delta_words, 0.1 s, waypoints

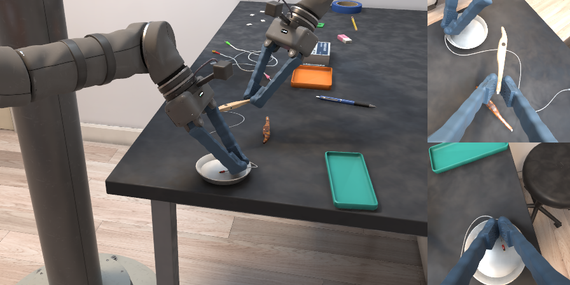R 43 458 755, 59 79 -18, -28 0 -96, 0. L 83 405 921, -51 79 -33, -54 0 84, 6. Camera 487, 0 48 88, 100 0 0

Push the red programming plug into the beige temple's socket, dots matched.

R left 8 up 16 away 3 tipaway 0 open 1 L right 0 cw 1 close 6
